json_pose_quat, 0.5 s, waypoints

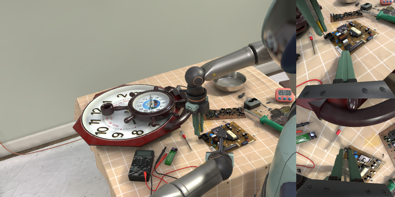R 391 -365 564, -1 0 -100, -33 -94 1, 12. L 299 -301 537, 21 -80 -56, -97 -25 0, 0. Camera 115 408 1247, 44 -72 -53, -89 -44 -14
{"right": {"position": [0.391, -0.365, 0.564], "rotation": [0.003, 0.986, -0.166, -0.003], "gripper": 0.012}, "left": {"position": [0.299, -0.301, 0.537], "rotation": [0.287, 0.700, -0.540, 0.369], "gripper": 0.000}}

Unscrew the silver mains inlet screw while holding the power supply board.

{"right": {"position": [0.391, -0.364, 0.561], "rotation": [0.000, 0.905, 0.425, 0.000], "gripper": 0.000}, "left": {"position": [0.300, -0.300, 0.530], "rotation": [0.282, 0.704, -0.541, 0.363]}}
